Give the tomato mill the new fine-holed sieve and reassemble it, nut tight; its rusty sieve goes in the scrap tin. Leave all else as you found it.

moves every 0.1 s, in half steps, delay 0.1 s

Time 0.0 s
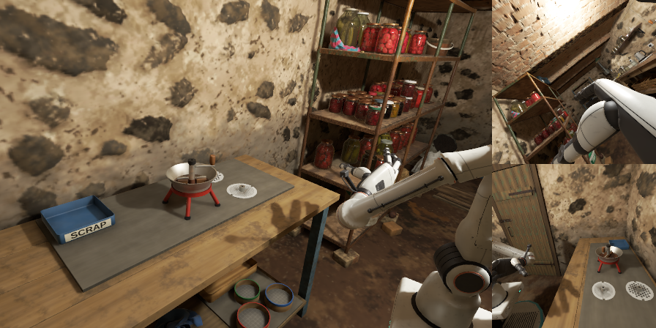C523 R620595511499497600591459500136t521485675i530648677m506649678r482650673l460647646e671552428

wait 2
Ri501500500m501500500r500485502l500497502
Ri503500500m502500500r501441491l502469509
Ri503500500m503500500r502417458l509424494
Rr503431425l510414454
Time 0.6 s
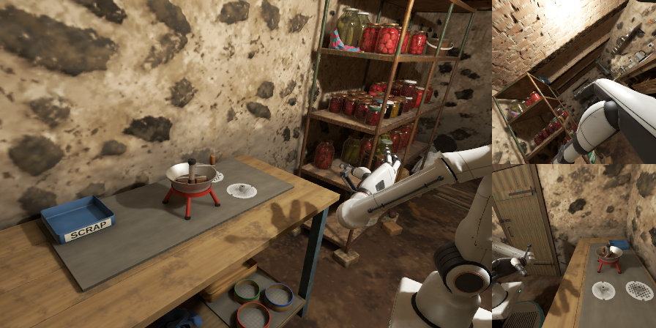C523 R620595511499497600591459500136t521485675i532648677m507649678r483607670l462625654e671552428

Rr502469435l506446436
Rl501487452
Rr501500492l499502479
Rr501500497l501500495
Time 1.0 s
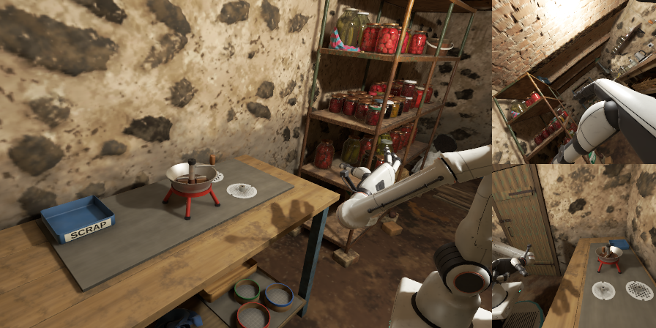C523 R620595511499497600591459500136t521484675i533648677m509649678r485557596l469555591e671552428

R501496502l501500497
R500486500l501500497e500486500
R502472499l501501498e498472501
R502462499l501501498e500460500
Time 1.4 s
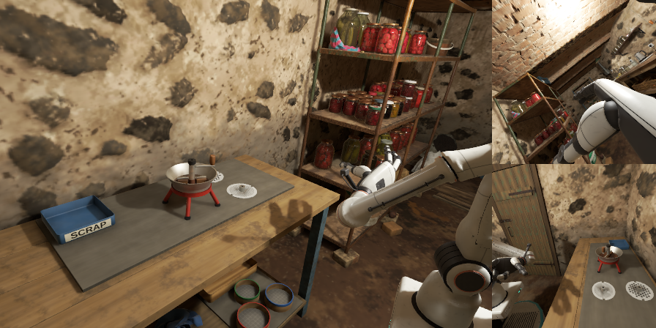C523 R619591511499497600591459500136t521484675i533648677m509649678r486557594l470555585e672549428

R501452502e504458500
R501446502e508458498
R501452502e504458500
R500458500e500458500
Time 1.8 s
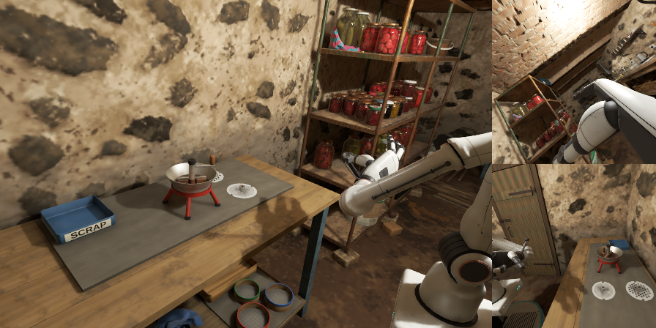C523 R620582512499498600591459500136t521484675i533648677m509649678r486557594l470556584e673543427

R500460500i501500500e498460501
R502458499e500460500
R503460501e500460500
R501460502e498458501
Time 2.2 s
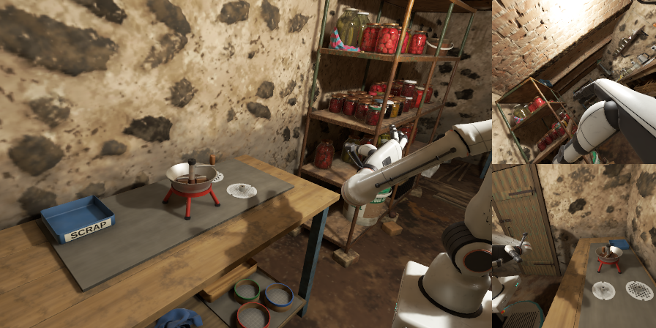C523 R620573511499497600591459500136t521484675i534648677m509649678r486557594l470556584e673534427

R501460502e496458502
R500460500e498458501
R502460499e500460500
R502460499e500460500
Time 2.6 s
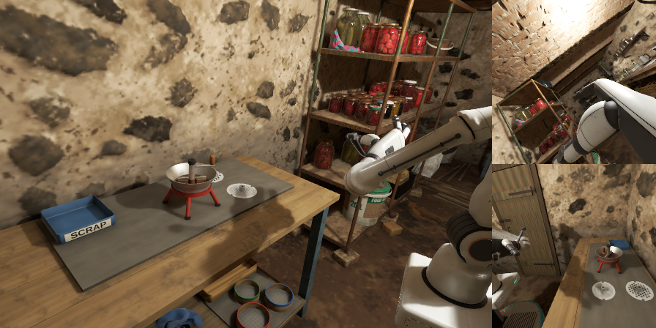C523 R619564511499497600591459500136t521484675i534648677m509649678r486557594l470556584e673525427

R501462502e498460501
R501470502e490458503
R500484500e490472503
R500496500
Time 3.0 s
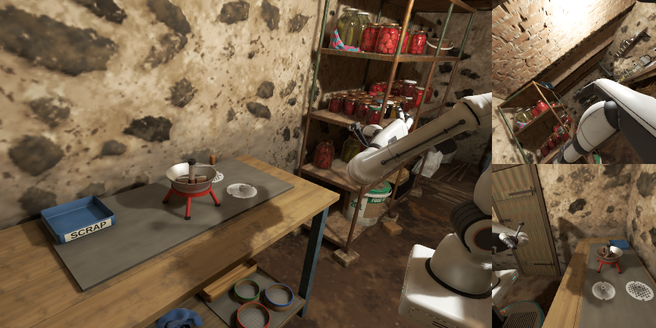C523 R620557511499497600591459500136t521484675i534648677m509649678r486557594l470556584e672516427

hold
hold
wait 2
B501502500
B505506500
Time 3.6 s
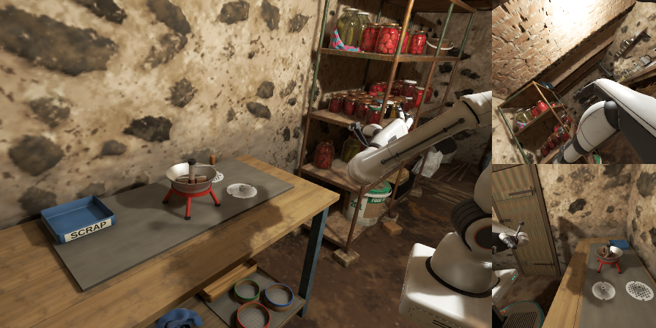C523 R619557511499497600591459500136t521484675i534648677m509649678r486557594l470556584e671514427

B511513500
B517521500
B522529500
B526534500
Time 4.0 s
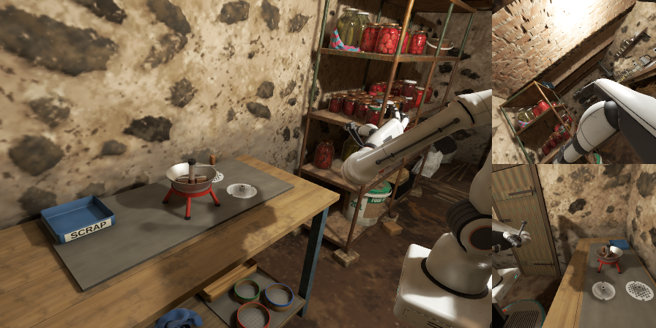C523 R611557509498497600591459500136t521484675i534648677m509649678r486557594l470556584e661514424

B531539500
B535544500
B538549500
B539550501
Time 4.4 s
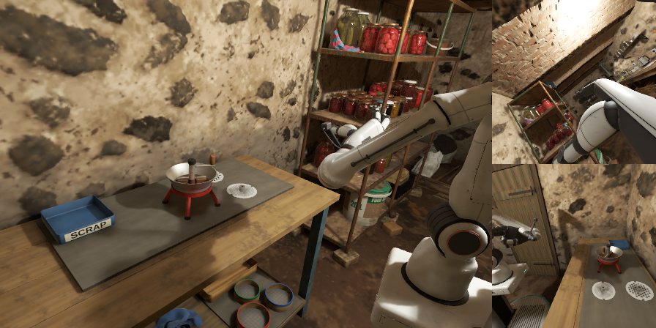C523 R593557502498497600591459500136t521484675i534648677m509649678r486557594l470556584e645514418

B541552501
B543554500
B543554500
B542554500
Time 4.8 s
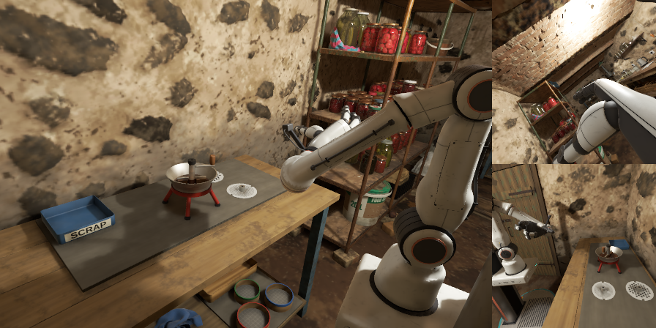C523 R566557491498497600591459500136t521484675i534648677m509649678r486557594l470556584e618514407

B541552500
B538549500
B536546500
B533541500
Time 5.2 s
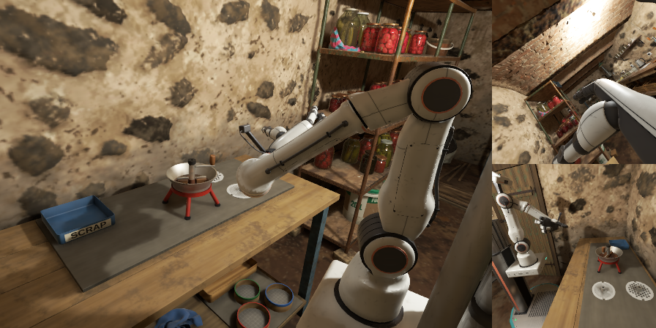C523 R539557481499497600591459500136t521484675i534648677m509649678r486557594l470556584e591514397

B528534500
B523529500
B517523500
B512516501
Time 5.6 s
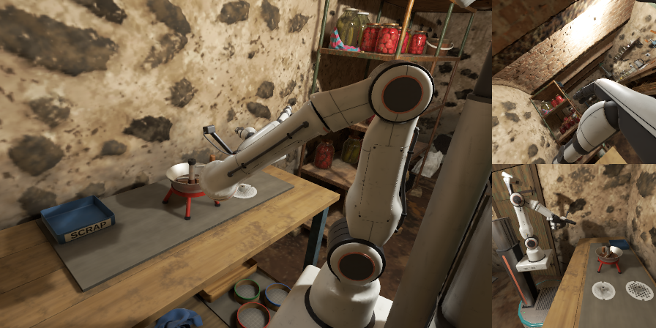C523 R518557473499497600591459500136t521484675i534648677m509649678r486557594l470556584e569514389

B507509501
hold
hold
hold
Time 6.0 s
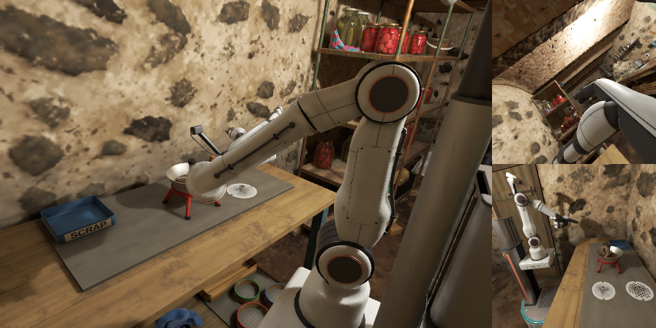C523 R514557472499497600591459500136t521484675i534648677m509649678r486557594l470556584e566514388

hold
hold
R496498505495500498500t500505501i500492501m500495500
R491498509489500497500t500510501i500486501m500489500
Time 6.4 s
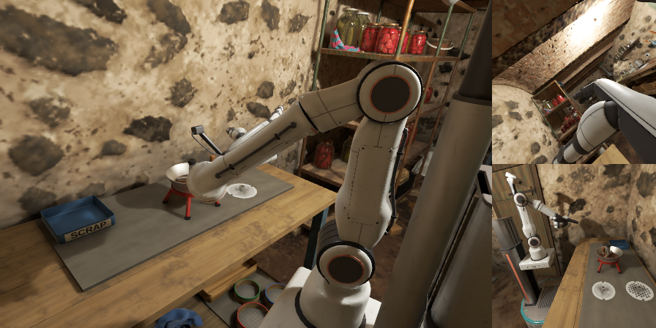C523 R514557472498498600591459501136t521484675i534648677m509649678r486557594l470556584e566514388

R485498515481498494500t500511501i500486500m500488500
R481498519476496493500t500513500i500489500m500488500
R477498521474494494500t500512500i500488500m500488500
R474500523471494493500t500512500i500487500m500488500
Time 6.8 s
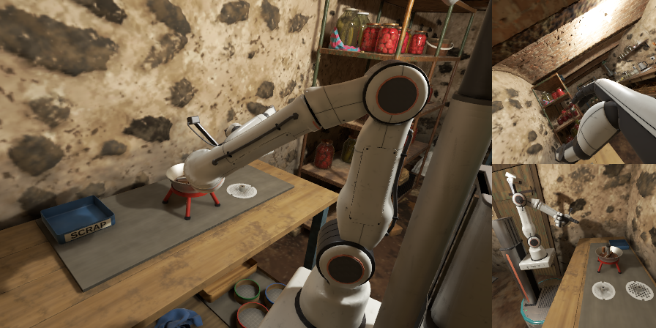C523 R510558475497512599589455508111t522500677i534630678m509634678r486557594l470556584e569514387

R474504523469492494500t500513500i500488500m500488500
R473506521469490496500t500512500i500488500m500488500
R473508521469488496500t500511500i500488500m500488500
R472508524471488497500t500510500i500488500m500488500
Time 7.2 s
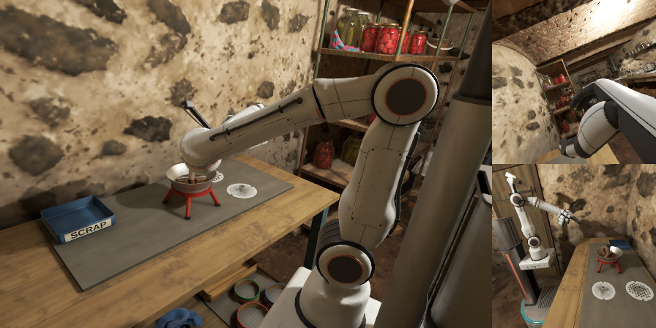C523 R504560480492534594586456523079t522515677i534613678m509618678r486557594l470556584e572515386

R475510525471486497500t500510500i500488500m500488500
R473510526471486497500t500510500i500495500m500488500
R472512524471486497500t500509500i500495500m500494500
R471512527472484499500t500509500i500497500m500495500
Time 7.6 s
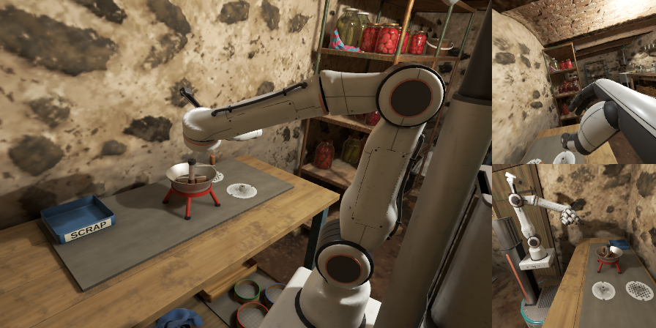C523 R497564485485553583583460540053t522528677i534601678m509602678r486557594l470556584e575515385

R470512529472484499500t500502499i500496499m500498499
R470512532472484499500t501513497i499491498m500490497r500501497l500500497
R466514534471484497500t500499500i499500500m501500500r499500500l500499500
R464516535473484496500t500509499i499497500m500497500r500500499l500500499
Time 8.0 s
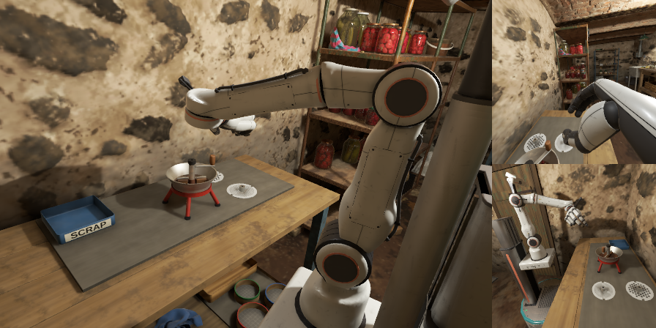C523 R490568491477570568577470556035t522538675i533594677m509595676r486557592l470556583e574515385

R462518539475484495500t499496502i501504501m500503502r500500502l500500502
R458522540475484491500
R457526539476486488500
R455528540477488487500
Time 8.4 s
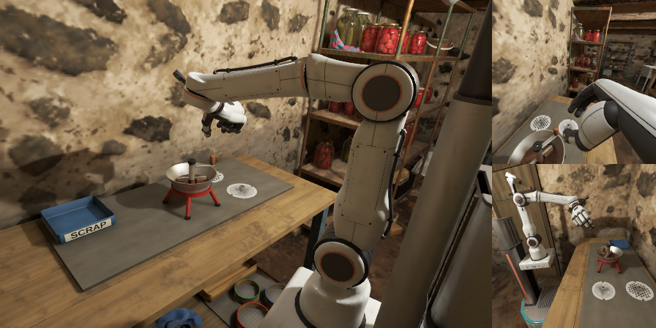C523 R479574499476584548568479571041t521535677i534597678m509598678r486557594l470556585e563515390

R454530538478490484500i500501500
R454532536478490484500
R454532536478490484500
R457528534480490484500
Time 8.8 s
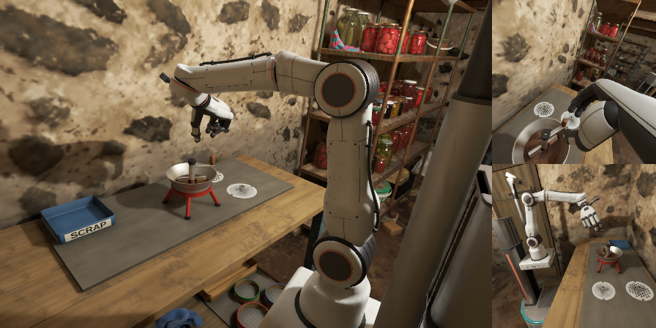C523 R470581506482593533561484578042t521535677i534598678m509598678r486557594l470556585e552516397

R459528533480490484500
R459528533478490484500
R461528532476490485500
R464526530477488487500
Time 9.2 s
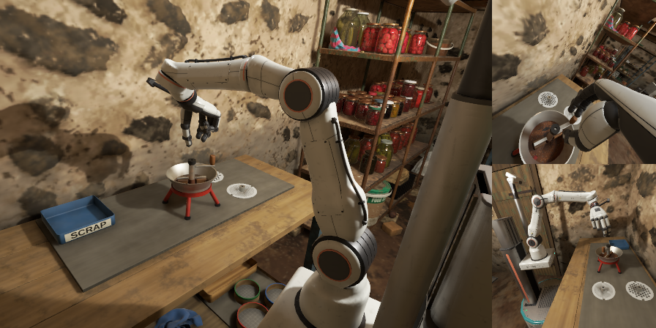C523 R462588512493599515554491584042t521535677i534598678m509598678r486557594l470556585e537522409

R472522524484490491500
R480518518488492495500
R488512511492494498500
R494506506495496498500
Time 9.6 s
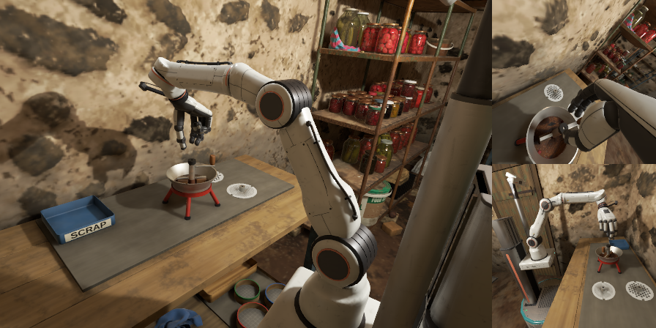C523 R456593517500600502547498588042t521535677i534598678m509598678r486557594l470556585e526530419

R498500501
hold
hold
hold
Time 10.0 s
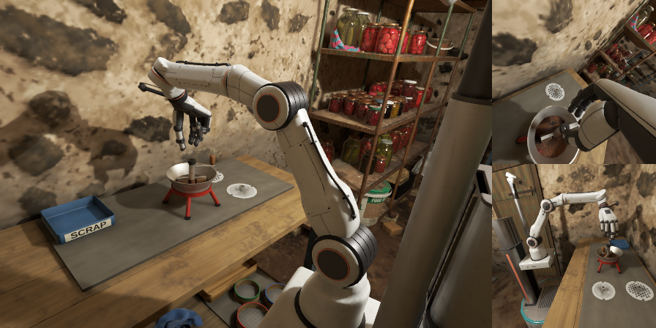C523 R455593517500600500546500589042t521535677i534598678m509598678r486557594l470556585e525532421

hold
R502496499
hold
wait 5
R508504498
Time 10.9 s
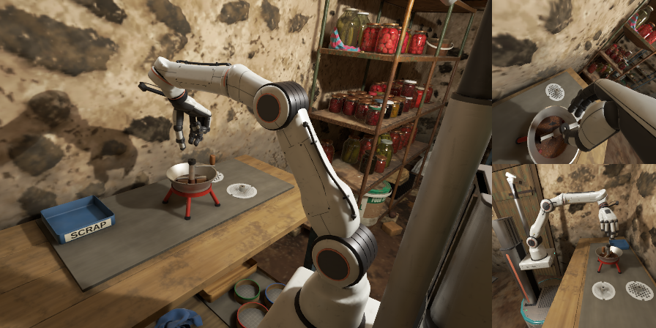C523 R455593517500600500546500589042t521535677i534598678m509598678r486557594l470556585e525532420

R514512497
R520526499
R520538499
R514546497
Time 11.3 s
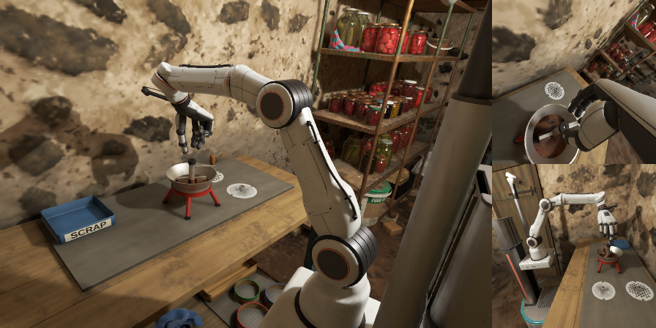C523 R458598517500600500546500589042t521535677i534598678m509598678r486557594l470556585e527530420

R508548498
R504544498
R502534499
R502520499
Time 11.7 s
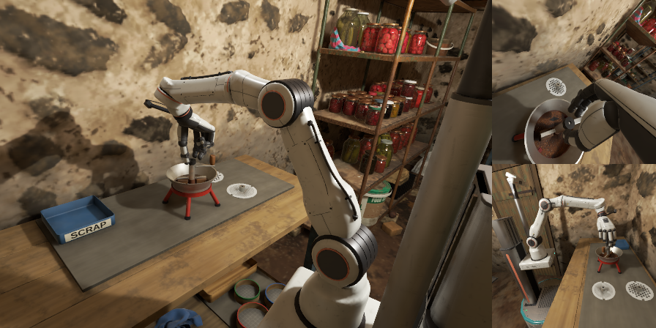C523 R459609517500600500546500589042t521535677i534598678m509598678r486557594l470556585e527530420

R502512499
hold
hold
hold
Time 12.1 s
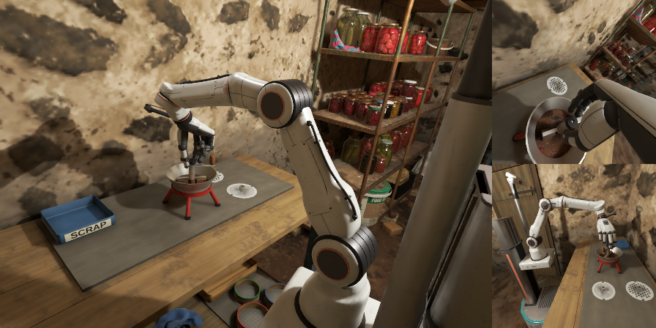C523 R459610517500600500546500589042t521535677i534598678m509598678r486557594l470556585e527530420

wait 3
Rt500506500i500496500m500495500
hold
Rt500506500i500496500m500494500
Rt500504500i500496500m500496500
Rt500500499i500496500
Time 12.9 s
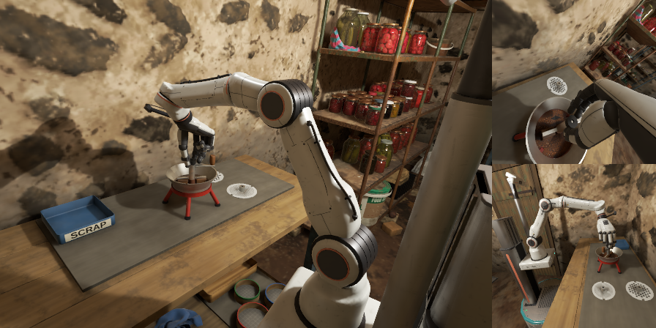C523 R459610516500600500546500589033t521540677i534594678m509593678r486557594l470556585e527530420

Rt500504499i499500500m500499499
Rt501509497i499499499m500497498r500500497l501500497
Rt501515497i499496499m500495498r500500496l501501496
Rt502521494i499493498m500492497r500500496
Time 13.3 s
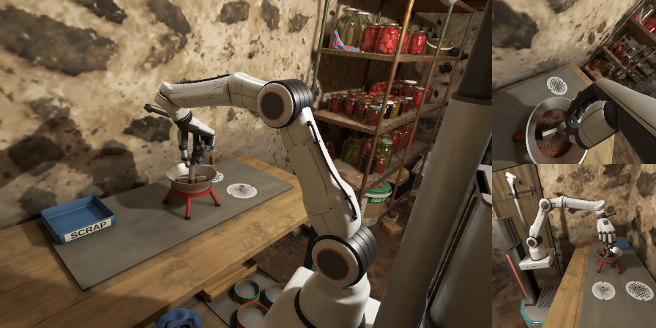C523 R459610516500600500546500589028t521541677i533592678m509590677r486557593l470556584e527530420

Rt502522494i499493498r500500496l501501496
Rt502517496i500495499r500500496
Rt502515496i500496499m500496499r500500496l501501497
Rt501514496i500497499r500501496l500501497
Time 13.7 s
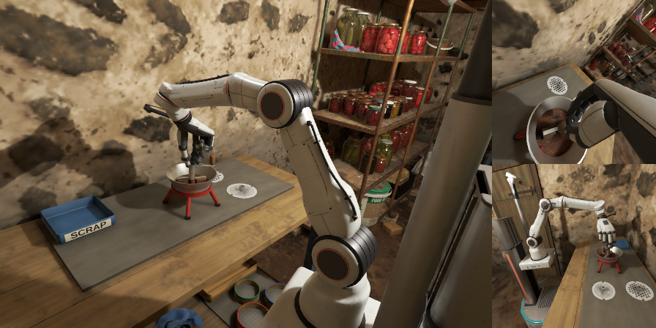C523 R459610516500600500546500589022t521544676i533589677m509587676r486557588l470557579e527530420

Rt501511497i500498499m500497499r500501496l500501497
Rt502520494i499494498m499493497l500501497
Rt504532489i498488497m499488495r499501497l500501498
R504496503500488500500t504536487i498487496m499486494r499502498l500501498
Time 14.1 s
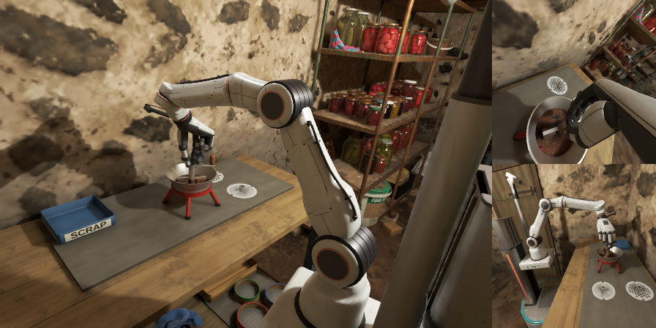C523 R459610516500600500546500589023t521544676i533589677m509587676r487558583l470558575e527530420

R505496504500468500500t504536486i498486495m499486494r499502498
R505496504500450500500r500502498
R503496505501438502500t502536486l500500499
R503496505501430502500i498486496
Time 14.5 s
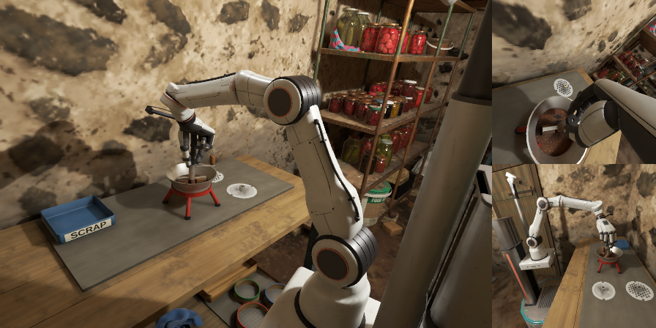C523 R459611516501600499521501598019t526545676i533587677m507584676r486560580l469559573e534525416

R503496505501428502500t496535487m501490496r499501499
R500496504502432504500
R500496504502438504500t493535486i498485495
R500496504501444502500
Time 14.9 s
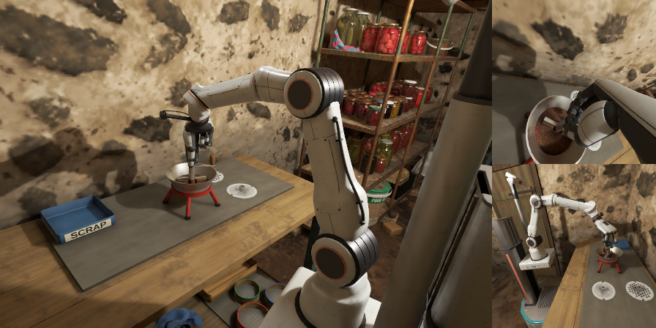C523 R459610516501600499470501595019t527546676i534588677m508584676r485561580l469559572e543522413

R502496504501448502500
R502496504502452504500t497535486i497486495m500487494
R503496505502466504500
R503496505499486503500
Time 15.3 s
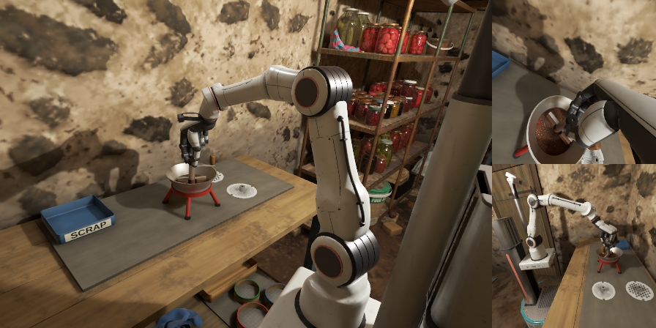C523 R459610516501600500440501580019t524546676i534587677m508585677r485561580l469559572e545521414

hold
hold
Rt497531488i497488496m500488495
R500494504t498514496i499494499m500494498
Rt500499500i501500500m500500501
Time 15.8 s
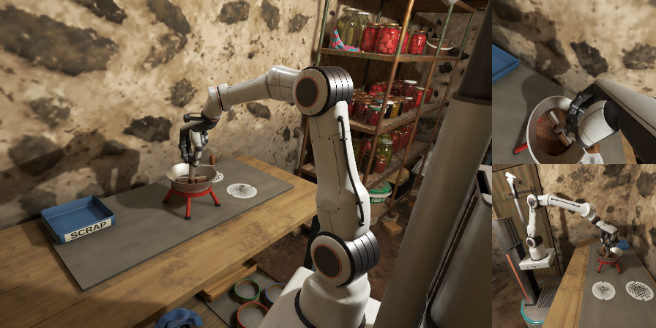C523 R459610516500600499435501576019t523546676i534587677m508585676r485561580l469559572e545521415

R502496508i500501500m500501500
R500496525t500500499i500502500m500502500
R495494546t499500500i499503500m500503500
R487494552t498502499i500504500m500505500
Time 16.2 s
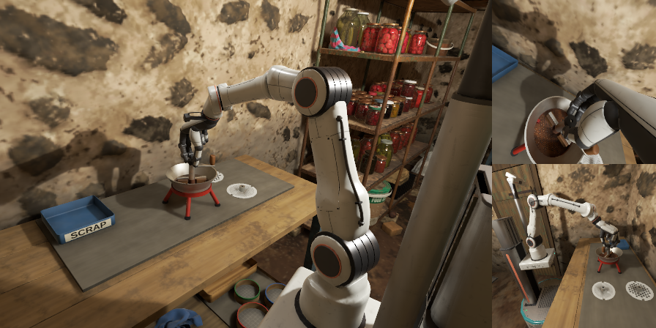C523 R459610518500600499435501576028t525538677i534589677m508586677r485561580l469559572e545522416

R478496544t498505498i500508500m500509500r500500504l501497504
R465498528t501508498i500506501m501508501r500498505l501496505
R458496511t503506498r500497510l501498508
R461496491t505505499m500502501l501499506
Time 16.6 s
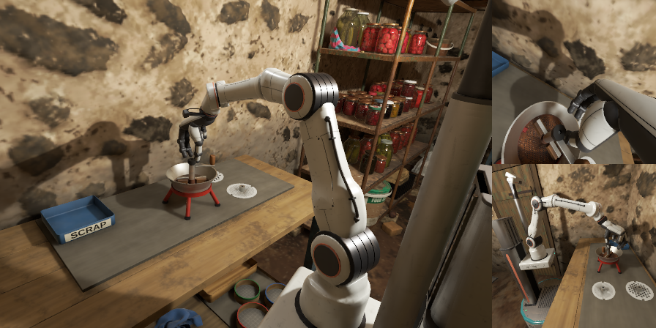C523 R454610528501600499435501576040t517535676i534597678m509595677r486559584l469556577e539527425

R468498474t506502500m500501500r500500505l501499504
R481498460t506499501r500500503l501500502
R497498456t505496501r500500503l501500502
R517498459t503493502l501500502
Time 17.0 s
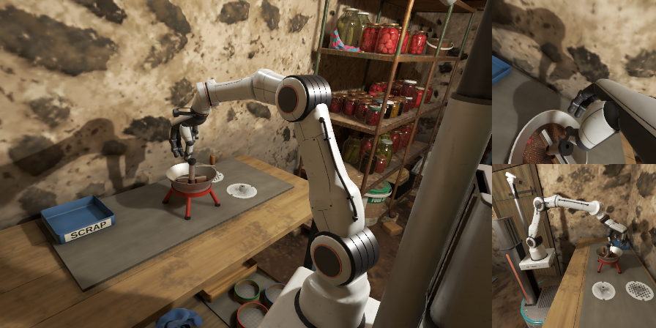C523 R448609523500600500435500576033t522543675i534597678m509597678r486558591l470555582e538526422

R532500467t501492502r500499502
R540500486t498491502l500500501
R543500504t496492501
R537500523t493493501
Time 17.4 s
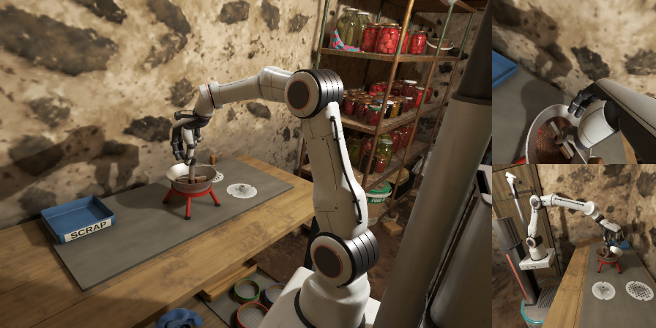C523 R453609517500600500435500576037t529538676i534597678m509597678r486557594l470555584e542523417

R524500537t490497500
R505498543t490503499
R487498539t493508499
R471498527t497511499
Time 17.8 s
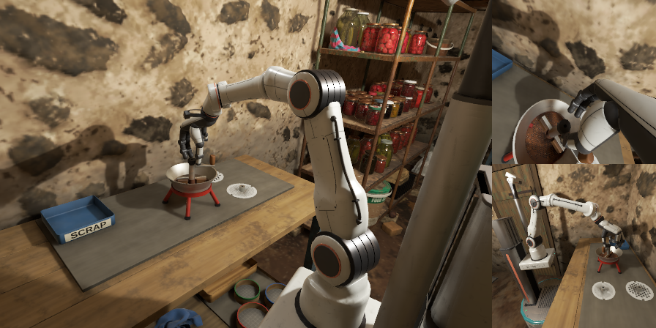C523 R458609523500600499435501576050t520525678i534597678m509597678r486557594l469555585e542524420

R462498514t501511499
R460496494t504510499
R466496475t507507499
R481498460t507502500
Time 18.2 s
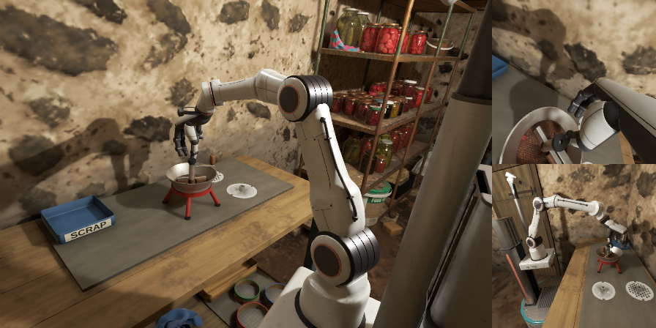C523 R451609527501600499435501576038t514538676i534597678m509597678r486557594l469555585e538528425

R499498455t507498501
R517500459t505494502
R530500468t503491502
R542500485t499489502
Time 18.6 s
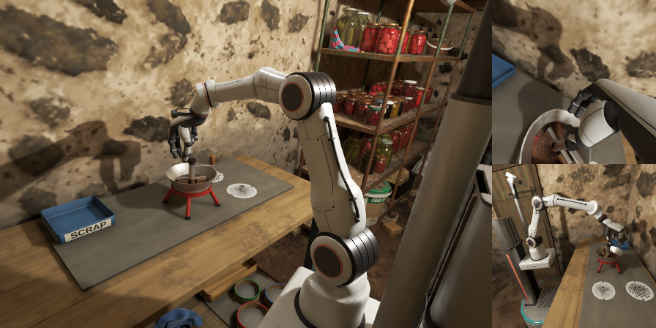C523 R449609520500600500435500576030t525546675i534597678m509597678r486557594l469555585e540525420

R543500504t496488502
R537500523t492490501
R525500539t489495500
R505498543t490502499
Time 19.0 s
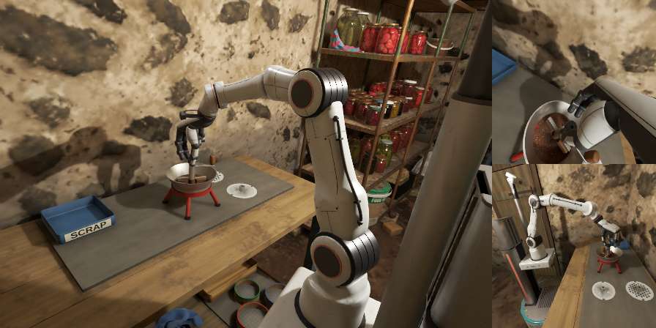C523 R457609519500600500436500576046t528529678i534597678m509597678r486557594l469555585e543523417

R487498539t493507499
R471498527t497510499
R463498511t501511499
R461496491t504510499
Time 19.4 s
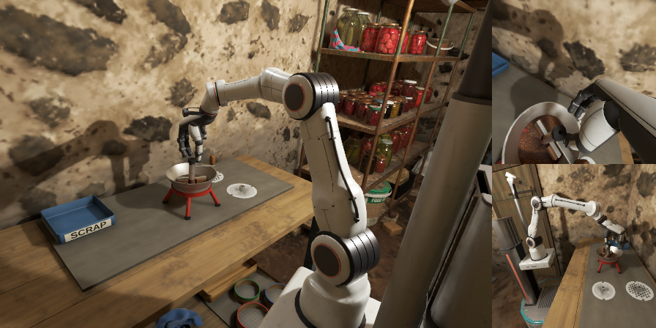C523 R455609527500600499435501576047t515529677i534597678m509597678r486557594l469555585e540526424

R466498475t507507499
R479498461t508502500
R499498455t508498501
R519498458t506494502
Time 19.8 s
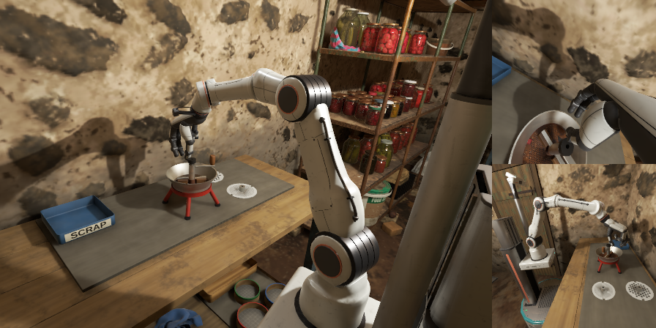C523 R448609524500600500435501576032t518543675i534597678m509597678r486557594l469555585e538527423

R534500466t503491502
R547502477500500500500t499489502
R556502486t496490502
R540502494t494492501
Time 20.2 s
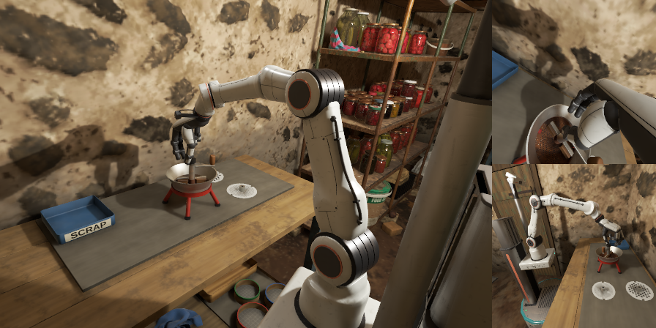C523 R455609516500600500435500576039t527537676i534597678m509597678r486557594l469555585e545522415

R514498497t496498500
Rt498502500
R502498499
R502498504
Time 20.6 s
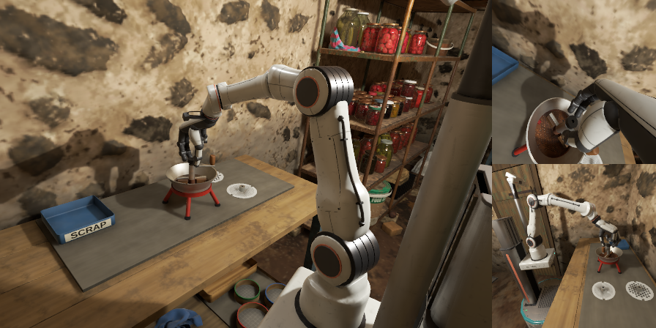C523 R458609516500600500435500576043t522533677i534597678m509597678r486557594l469555585e545521415

R502496524
R499496546
R492498549t500502499
R483498541
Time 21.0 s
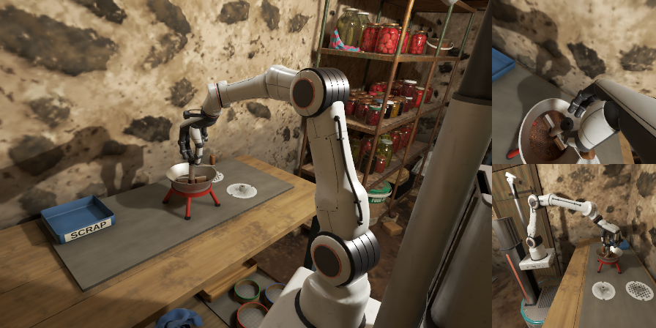C523 R458608521500600500435500576046t521530678i534597678m509597678r486557594l469555585e544523418

R468498526t502510498
R460498510t504510499
R460498489t505508499
R465498473t506504500
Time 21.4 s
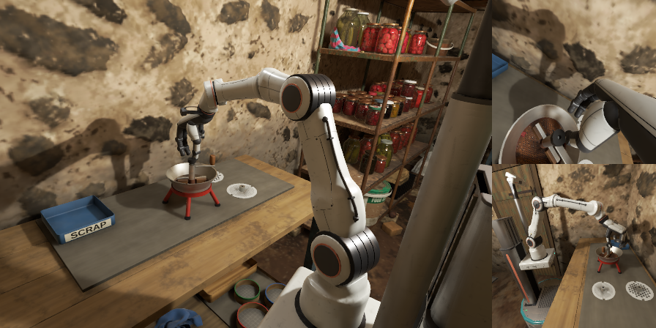C523 R453608528501600500435501576039t517537676i534597678m509597678r486557594l469555585e539527424

R481498460t506500500
R499500455t505497501
R517498459t502495501
R531498470t500493502
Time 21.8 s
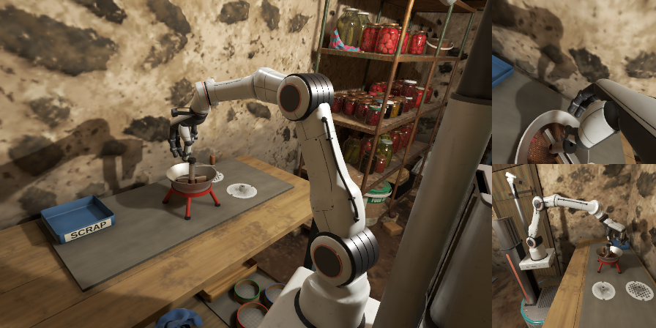C523 R449608520500600500435500576032t525543675i534597678m509597678r486557594l469555585e540525419

R541500487t497491502
R541500505t495491501
R537500523t492492501
R524500537t489497500
